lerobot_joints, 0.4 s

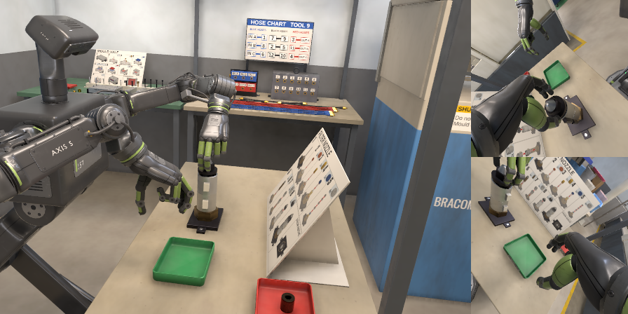R joints 111 76 -86 134 89 -75 39, 376 -230 176, 0 0 -100, 92 39 0, 69, tips 15 5 124, 24 89 126, 6 88 125, -10 41 66, -21 39 60. L joints 104 36 -86 98 121 -68 -30, 430 39 184, 0 1 -100, 3 100 1, 49, tips 15 -14 124, 24 -78 126, 6 -78 126, -10 -41 62, -21 -39 57. Torso joints 350. Base. Camera 581 -942 572, -7 94 -35, 99 10 6
{"right_j1.pos": 111.1, "right_j2.pos": 75.6, "right_j3.pos": -85.6, "right_j4.pos": 133.8, "right_j5.pos": 88.6, "right_j6.pos": -74.7, "right_j7.pos": 38.5, "right_grip.pos": 71, "right_thumb_x.pos": 15.0, "right_thumb_y.pos": 5.0, "right_thumb_z.pos": 124.3, "right_index_x.pos": 24.1, "right_index_y.pos": 88.7, "right_index_z.pos": 125.6, "right_middle_x.pos": 5.8, "right_middle_y.pos": 88.5, "right_middle_z.pos": 125.5, "right_ring_x.pos": -9.8, "right_ring_y.pos": 40.6, "right_ring_z.pos": 65.9, "right_little_x.pos": -21.4, "right_little_y.pos": 39.1, "right_little_z.pos": 59.7, "left_j1.pos": 103.6, "left_j2.pos": 36.0, "left_j3.pos": -85.8, "left_j4.pos": 97.8, "left_j5.pos": 120.5, "left_j6.pos": -68.3, "left_j7.pos": -30.1, "left_grip.pos": 51, "left_thumb_x.pos": 15.3, "left_thumb_y.pos": -13.8, "left_thumb_z.pos": 124.2, "left_index_x.pos": 24.2, "left_index_y.pos": -77.9, "left_index_z.pos": 125.5, "left_middle_x.pos": 5.9, "left_middle_y.pos": -78.2, "left_middle_z.pos": 125.5, "left_ring_x.pos": -9.6, "left_ring_y.pos": -40.6, "left_ring_z.pos": 61.5, "left_little_x.pos": -21.5, "left_little_y.pos": -39.4, "left_little_z.pos": 57.0, "t1.pos": 350.5, "forward.pos": 0.0, "left.pos": 0.0, "turn_left.pos": 0.0}

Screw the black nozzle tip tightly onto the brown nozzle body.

{"right_j1.pos": 111.0, "right_j2.pos": 75.6, "right_j3.pos": -85.7, "right_j4.pos": 133.7, "right_j5.pos": 88.5, "right_j6.pos": -74.6, "right_j7.pos": 38.5, "right_grip.pos": 71, "right_thumb_x.pos": 14.7, "right_thumb_y.pos": 4.8, "right_thumb_z.pos": 124.3, "right_index_x.pos": 24.2, "right_index_y.pos": 88.5, "right_index_z.pos": 125.6, "right_middle_x.pos": 5.8, "right_middle_y.pos": 88.3, "right_middle_z.pos": 125.5, "right_ring_x.pos": -9.8, "right_ring_y.pos": 40.2, "right_ring_z.pos": 65.5, "right_little_x.pos": -21.2, "right_little_y.pos": 38.7, "right_little_z.pos": 59.7, "left_j1.pos": 118.9, "left_j2.pos": 39.0, "left_j3.pos": -100.7, "left_j4.pos": 114.8, "left_j5.pos": 95.8, "left_j6.pos": -54.6, "left_j7.pos": 30.0, "left_grip.pos": 49, "left_thumb_x.pos": 15.3, "left_thumb_y.pos": -15.4, "left_thumb_z.pos": 124.9, "left_index_x.pos": 25.1, "left_index_y.pos": -78.0, "left_index_z.pos": 125.6, "left_middle_x.pos": 5.9, "left_middle_y.pos": -78.0, "left_middle_z.pos": 125.5, "left_ring_x.pos": -9.6, "left_ring_y.pos": -40.6, "left_ring_z.pos": 64.8, "left_little_x.pos": -21.5, "left_little_y.pos": -39.5, "left_little_z.pos": 59.0, "t1.pos": 350.6, "forward.pos": 0.0, "left.pos": -0.1, "turn_left.pos": 0.0}
